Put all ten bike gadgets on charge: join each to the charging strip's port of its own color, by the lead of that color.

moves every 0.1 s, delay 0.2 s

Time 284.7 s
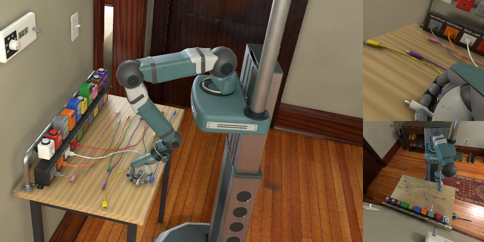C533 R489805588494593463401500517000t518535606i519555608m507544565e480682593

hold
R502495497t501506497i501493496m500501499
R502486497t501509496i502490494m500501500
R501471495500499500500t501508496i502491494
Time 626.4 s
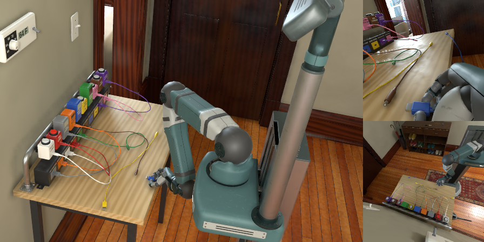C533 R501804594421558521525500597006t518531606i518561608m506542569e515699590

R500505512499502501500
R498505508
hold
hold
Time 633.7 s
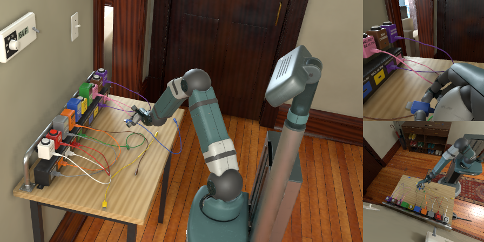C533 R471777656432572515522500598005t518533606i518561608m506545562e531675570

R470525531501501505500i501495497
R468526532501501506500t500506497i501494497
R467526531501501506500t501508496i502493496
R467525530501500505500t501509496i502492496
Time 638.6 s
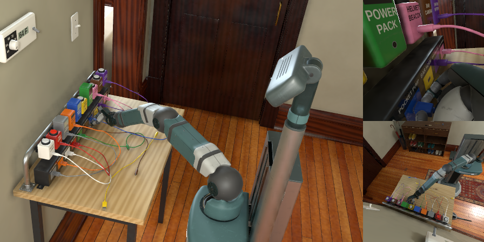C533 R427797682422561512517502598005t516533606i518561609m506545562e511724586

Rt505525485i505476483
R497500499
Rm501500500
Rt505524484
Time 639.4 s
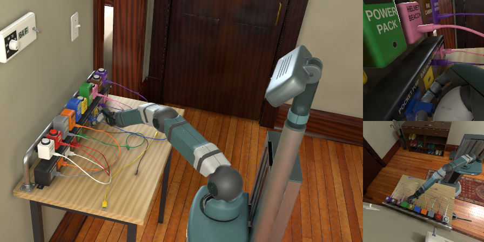C533 R427797682422561512517502598004t516534606i518561609m507545563e511724586

R494501499
R492501500500499500500
hold
hold
hold
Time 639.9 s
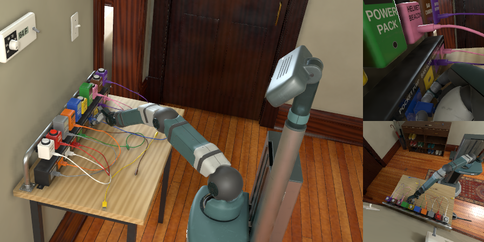C533 R427797682422561512517502598004t515534606i518561609m506545562e511725586

R495501500
R497501499
R499501499500500500500
R501501499
hold
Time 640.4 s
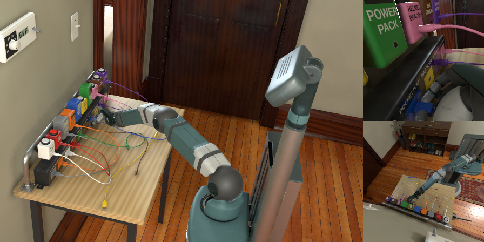C533 R427797682422561512517502598004t516534606i518561609m506545562e511724586

hold
hold
Rt504518490i504482488m500500502
R501502499t502505497i501496495m500499507
R500502499t501494500i499506499m500499510
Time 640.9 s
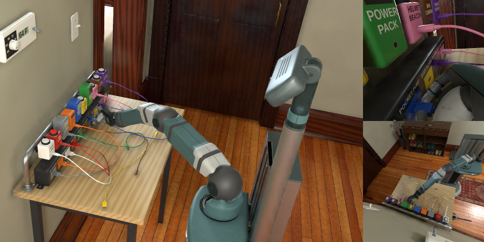C533 R427797682422561512517502598004t516534606i518561609m506545562e511724586

Rt501491500i499508499m500499509
Rt501491501i499508500m499500507
Rt500496500i499503500m499500506
hold
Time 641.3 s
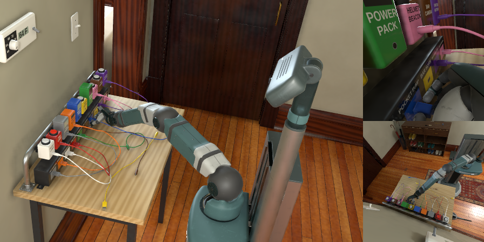C533 R427796682422562512517502598013t517527606i517567607m507543571e511724586

Rt500501499i500499500m500501506
Rt500501500
hold
Rm500501503
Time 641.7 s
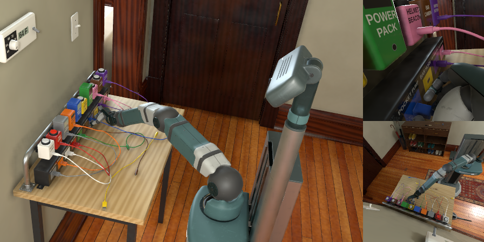C533 R427796682422562513517502598016t517525606i517569607m506543574e511723586

R499504499
R503500498
R510496497500501500500
R521488495500502500500m500500501
R532479494500503500500m500500499
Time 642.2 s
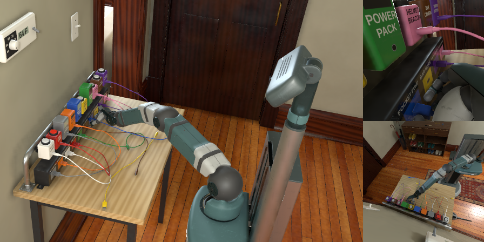C533 R428796682422562512517502598015t517526606i517569607m506544577e511722586

R542477491500504500500m500500498
R548479488500505500500
R550481482500504498500m500500498
R547481475501501495500
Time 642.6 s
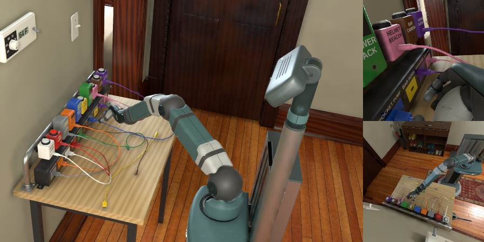C533 R440789680423562516521502598015t517526606i517568607m506544576e516707585

R533482460502495489500
R517484446504488483500
R504486437505482478500
R498487434505478477500
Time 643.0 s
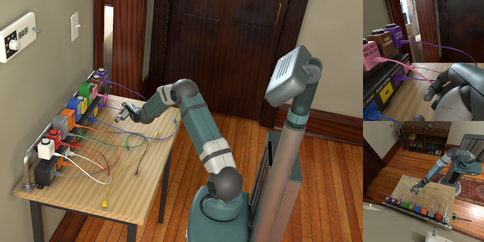C533 R459781670428566518523498597015t517526606i517568607m506544575e525688579

R494488433506476477500
R493488433506475477500
R493488432507474478500
R493487433507473479500
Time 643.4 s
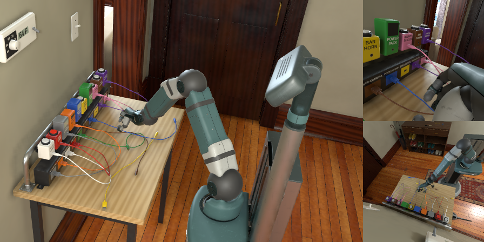C533 R462776644447584508493486599015t517526606i517568607m506544575e528672565

R492488433507472479500
R492488434507472480500
R492489436507471482500
R493489437508471483500
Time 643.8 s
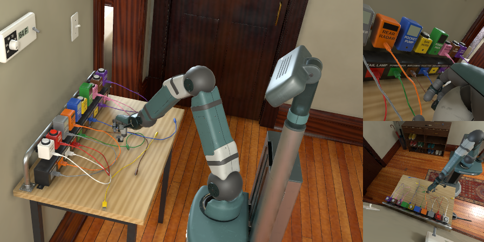C533 R462771618472596504453483587015t517526606i517568607m506544575e533661549

R493490438508470484500
R493490439508470484500
R493491445507472486500
R493492452506475489500
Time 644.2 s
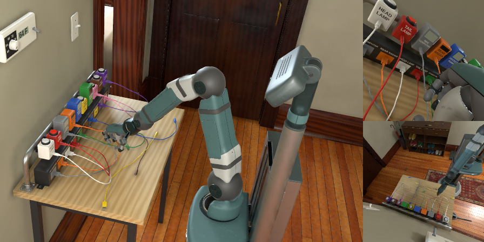C533 R462766593493599509420489559015t517526606i517568607m506544575e539655536

R495495465504482493500
R496497477503489496500
R497499488501494498500
hold
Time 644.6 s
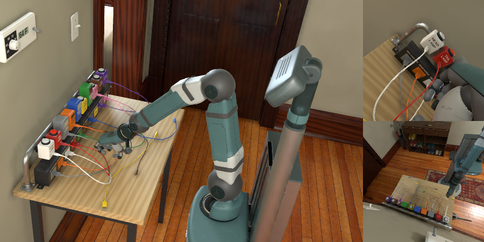C533 R461763575504598519404498528015t517526606i517568607m506544575e544652528

hold
hold
hold
hold
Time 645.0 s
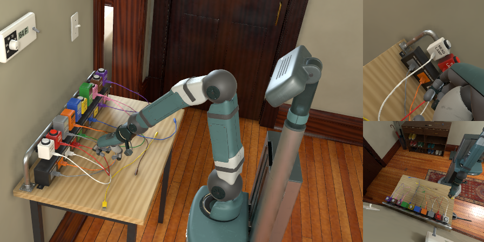C533 R461762572505598520403500523015t517526606i517568607m506544575e545652527

B497500499
B489500495
B477500489
R502500500500500500500 B465501482
B454501477
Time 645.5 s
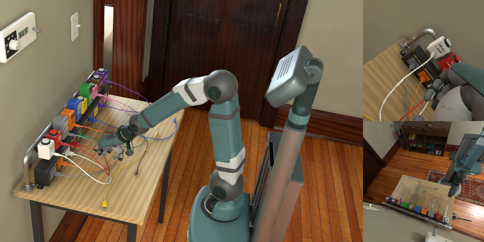C533 R463762573505598520403500524015t517526606i517568607m506544575e546652527

R501501500 B445501473
B438502471
B433502467
B431502466
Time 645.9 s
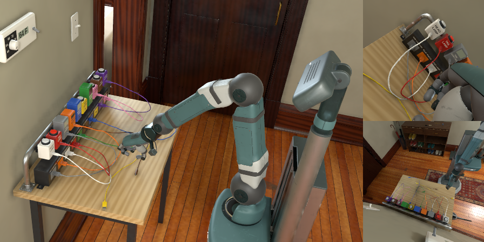C533 R487762577506598520405500530015t517526606i517568607m506544575e564652526

B431502467
R500501500 B434502467
B439502471
B447501474
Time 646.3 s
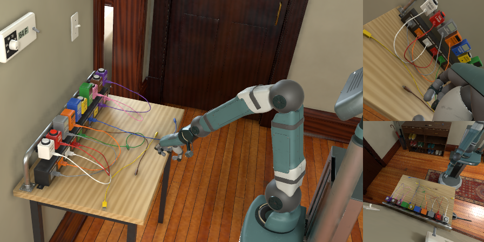C533 R522762581508598519408500540015t517526606i517568607m506544575e593652522

B456501479
B466501483
B478500489
R499502500
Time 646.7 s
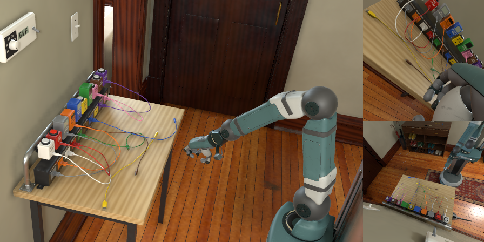C533 R547762581509598519411500546015t517526606i517568607m506544575e615652517

B505500499
R498502501 B517500496
B529500493
B541500491
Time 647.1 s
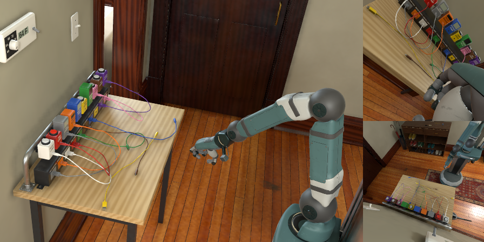C533 R550762581510598518412500547015t517526606i517568607m506544575e620652516

B551500490
B559499488
B564499487
B568499488
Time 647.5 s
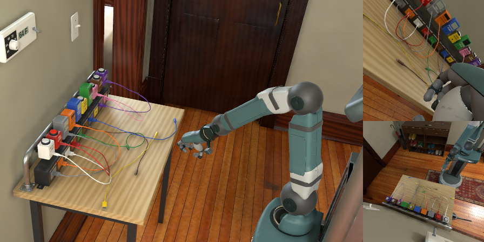C533 R536762590510598518413500549015t517526606i517568607m506544575e606652522

B569499490
B569499489
B565499489
B559500490
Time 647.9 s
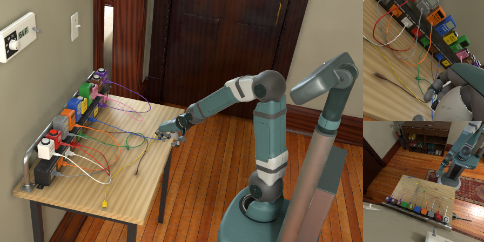C533 R513762605511598518415500552015t517526606i517568607m506544575e582652534

B551500492
B542500493
B531500493
B518500496
